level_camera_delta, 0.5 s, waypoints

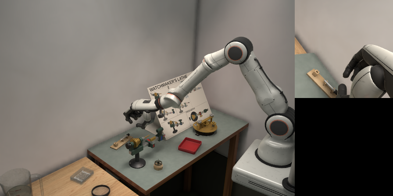R -74 857 1512, -33 93 18, -88 -37 30, 9, tips 25 44 154, 25 87 156, 9 62 105, -14 57 94, -30 56 84. Camera 978, 0 42 91, 100 0 0

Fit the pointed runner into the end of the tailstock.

R455561524483527500499t500502499i500501500m500500501r500500500l500500501
